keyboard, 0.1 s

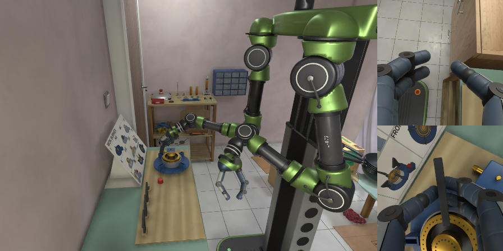R -155 666 1223, -57 79 20, 66 30 69, 2, tips 0 -8 145, 12 10 146, -12 11 146. L 164 553 631, 6 74 -67, -100 0 -10, 26, tips 0 22 145, 12 -21 146, -12 -21 146. Base. Camera 784, 0 40 91, 100 0 0

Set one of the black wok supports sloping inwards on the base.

R> f2 x1
